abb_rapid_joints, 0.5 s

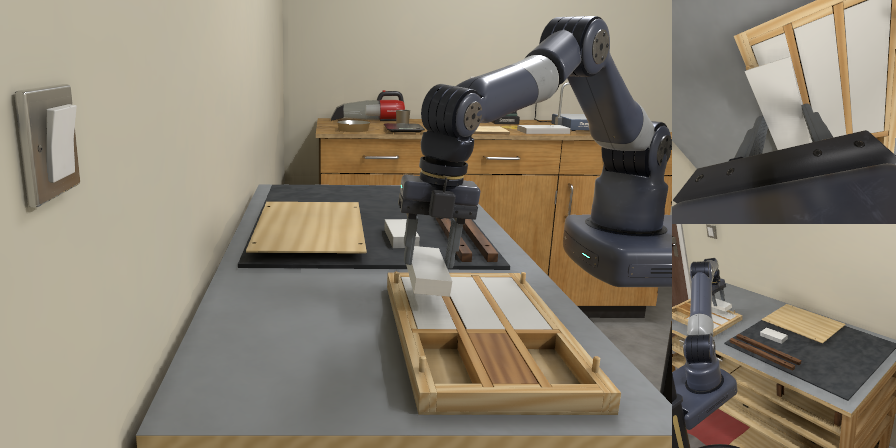R joints -41 61 40 -5 77 133, 556 404 99, 9 -5 -99, -100 1 -9, 52. Torso joints 514. Base. Camera 717 1325 409, -2 -96 -27, -100 2 1
MoveAbsJ [-40.9,60.9,39.5,-5.5,77.4,132.6], vmax, fine, tool0;
g_MoveTo 52.3;
Set_torso [514.3];
Set_base [0.0,0.0,0.0];

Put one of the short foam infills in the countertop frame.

MoveAbsJ [-40.9,60.8,39.7,-5.4,77.3,132.6], vmax, fine, tool0;
g_MoveTo 48.1;
Set_base [-3.3,124.6,0.1];
